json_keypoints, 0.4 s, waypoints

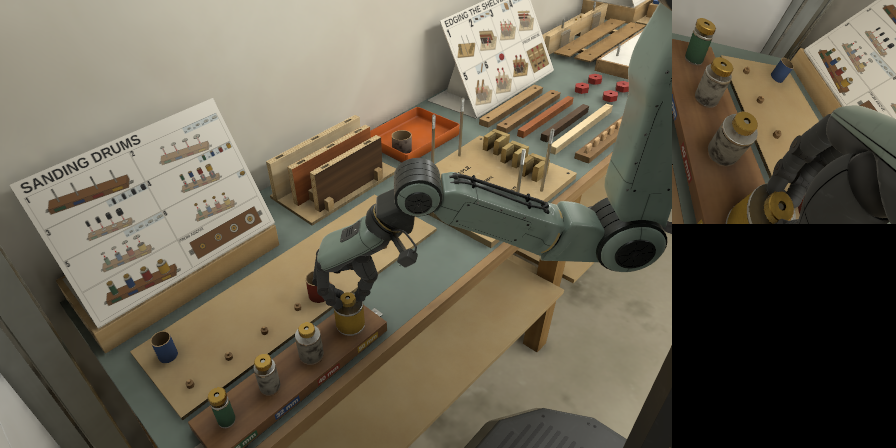R 390 309 102, 0 0 -100, 78 62 0, 18, tips 11 37 148, 31 73 149, 8 74 149, -13 51 69. Base. Camera -126 736 815, 60 -49 -63, -68 -72 -9
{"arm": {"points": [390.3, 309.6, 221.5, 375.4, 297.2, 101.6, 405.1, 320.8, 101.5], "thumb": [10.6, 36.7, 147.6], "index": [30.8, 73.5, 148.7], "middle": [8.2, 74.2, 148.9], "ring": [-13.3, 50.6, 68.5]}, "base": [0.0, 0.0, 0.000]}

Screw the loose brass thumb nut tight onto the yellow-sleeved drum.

{"arm": {"points": [390.1, 309.8, 222.2, 380.9, 306.4, 102.2, 399.8, 312.9, 102.2], "thumb": [29.2, 70.6, 134.1], "index": [28.0, 59.7, 143.6], "middle": [7.6, 59.5, 142.2], "ring": [-13.3, 51.2, 67.2]}, "base": [-0.1, 0.0, 0.000]}
